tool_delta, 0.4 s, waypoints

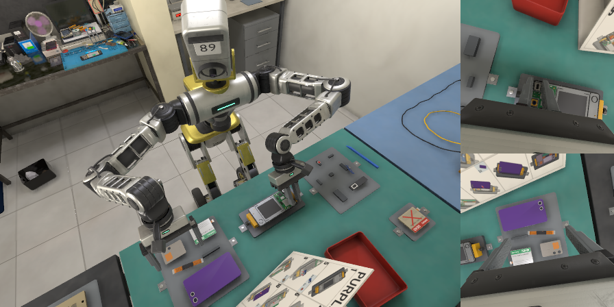R -177 629 199, 18 94 -30, -86 0 -50, 110. L 163 713 389, 27 86 -44, -86 1 -52, 18. Base. Camera 763, -5 76 64, 100 7 0

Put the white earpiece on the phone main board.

R500500500 L504502496499490500501 B500500500
